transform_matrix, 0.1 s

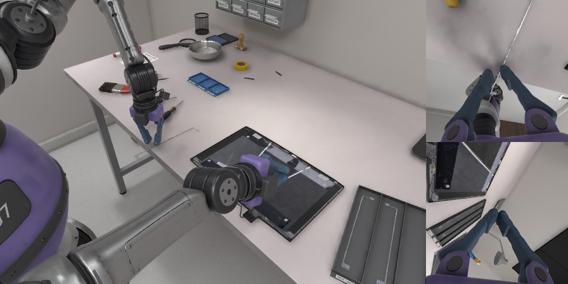R 563 311 159, 43 78 -45, 0 50 87, 0. L 160 455 26, 0 0 -100, 100 6 0, 14. Camera 584 -139 613, -27 71 -65, 94 34 -1
right matrix: -0.901 -0.001 0.434 0.563 0.375 0.501 0.780 0.311 -0.218 0.865 -0.451 0.159; gripper: 0.000
left matrix: -0.065 0.998 0.000 0.160 0.998 0.065 0.001 0.455 0.001 0.000 -1.000 0.026; gripper: 0.014

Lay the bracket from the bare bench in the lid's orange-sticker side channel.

right matrix: -0.901 -0.001 0.434 0.563 0.375 0.502 0.780 0.311 -0.218 0.865 -0.452 0.158
left matrix: 0.023 1.000 0.000 0.157 1.000 -0.023 0.001 0.449 0.001 0.000 -1.000 0.028
